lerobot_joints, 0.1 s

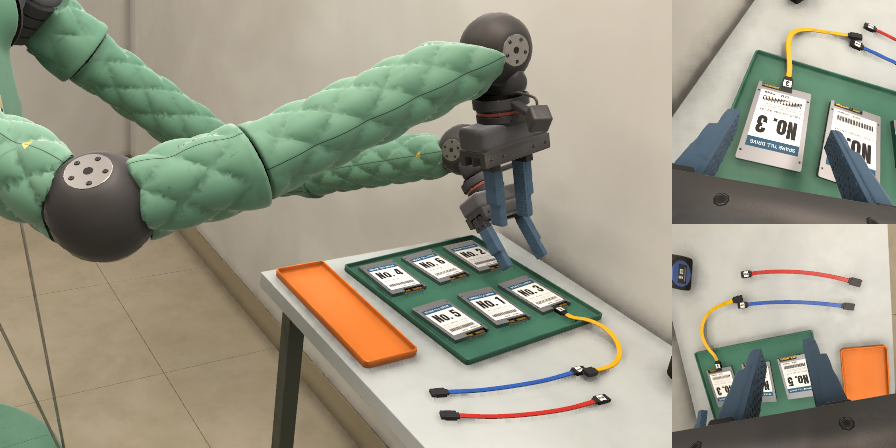R joints 84 19 -63 68 -120 101 -97, 1021 -87 247, 28 -6 -96, -64 -75 -14, 34. L joints 48 21 -26 79 -130 65 -15, 1051 178 63, 63 -46 -63, -59 -81 0, 77. Torso joints 585. Camera 1023 -1119 671, -20 88 -42, 96 26 10
{"right_j1.pos": 83.5, "right_j2.pos": 18.7, "right_j3.pos": -62.9, "right_j4.pos": 68.5, "right_j5.pos": -120.5, "right_j6.pos": 100.8, "right_j7.pos": -97.1, "right_grip.pos": 31, "left_j1.pos": 47.9, "left_j2.pos": 21.5, "left_j3.pos": -26.4, "left_j4.pos": 79.2, "left_j5.pos": -130.4, "left_j6.pos": 65.1, "left_j7.pos": -14.5, "left_grip.pos": 70, "t1.pos": 584.6}

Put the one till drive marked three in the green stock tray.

{"right_j1.pos": 83.6, "right_j2.pos": 18.8, "right_j3.pos": -62.9, "right_j4.pos": 68.5, "right_j5.pos": -120.4, "right_j6.pos": 100.8, "right_j7.pos": -97.1, "right_grip.pos": 31, "left_j1.pos": 47.9, "left_j2.pos": 22.9, "left_j3.pos": -25.6, "left_j4.pos": 84.5, "left_j5.pos": -130.4, "left_j6.pos": 69.0, "left_j7.pos": -11.3, "left_grip.pos": 70, "t1.pos": 583.6}
